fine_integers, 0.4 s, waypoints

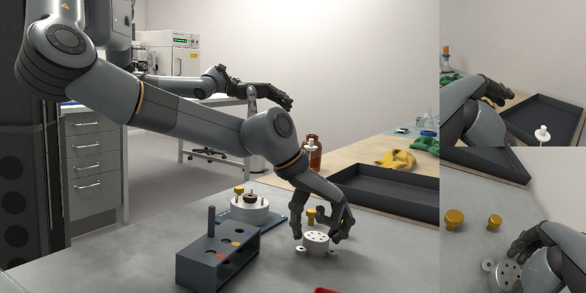R 557 -325 37, 0 0 -100, 100 -1 0, 52, tips 17 13 124, 27 81 125, 6 82 125, -13 41 60. L 541 152 216, 43 -64 -64, -90 -29 -32, 96, tips 17 13 122, 29 -106 123, 6 -107 125, -18 -107 121. Base. Camera 342 -971 337, 4 98 -21, 100 -3 4
55656,-32467,3700,22360,22039,-35,5198,1653,1286,12384,2663,8083,12518,560,8184,12481,-1336,4146,5991,54137,15196,21567,20186,-17191,12049,9600,1684,1263,12196,2906,-10595,12350,560,-10687,12460,-1799,-10704,12098,0,0,0

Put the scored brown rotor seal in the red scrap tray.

54690,-31435,9700,22364,22097,-2,5372,1660,1130,12382,2635,8088,12528,560,8182,12484,-1331,4029,6641,54054,15166,21596,20186,-17194,12049,9600,1683,1261,12197,2905,-10594,12350,560,-10686,12460,-1800,-10705,12098,37,-8,3
